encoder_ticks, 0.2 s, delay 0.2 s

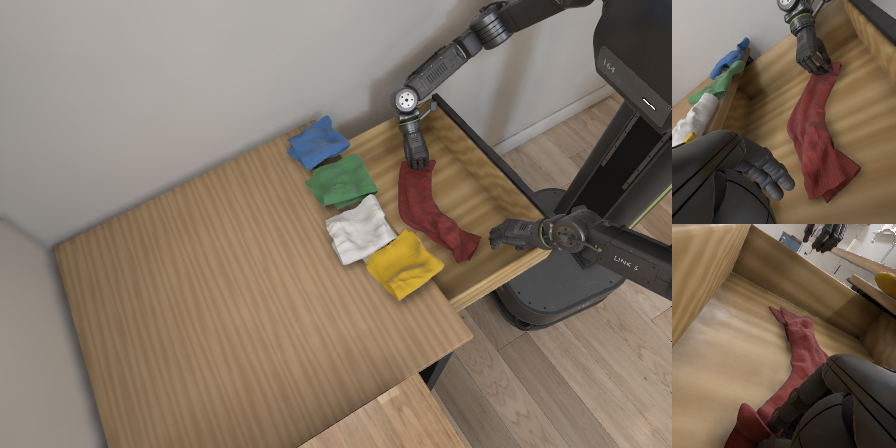R joints 16 41 -33 71 95 -66 -81, 417 -249 690, -13 16 -98, 26 96 12, 1, tips 15 25 104, 18 38 104, 3 37 105, -11 38 102, -23 39 92. L joints 73 55 -110 121 43 -33 30, 398 111 822, 0 0 -100, -54 84 0, 30, tips 12 -18 105, 18 -61 106, 3 -61 105, -11 -61 102, -23 -62 92. Torso joints 734. Base. Camera 873 429 1802, -11 -48 -87, -92 38 -9
2228,2515,1677,2855,3127,1297,1126,1,15,25,104,18,38,104,3,37,105,-11,38,102,-23,39,92,2874,2673,795,3428,2534,1676,2387,30,12,-18,105,18,-61,106,3,-61,105,-11,-61,102,-23,-62,92,734,0,0,2048

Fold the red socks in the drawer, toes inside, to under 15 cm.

2225,2541,1683,2925,3122,1292,1187,0,17,61,86,15,19,93,5,28,99,-11,39,102,-23,39,92,2874,2673,795,3427,2534,1676,2387,30,13,-18,104,18,-61,106,4,-61,105,-11,-61,102,-23,-62,92,734,0,0,2048
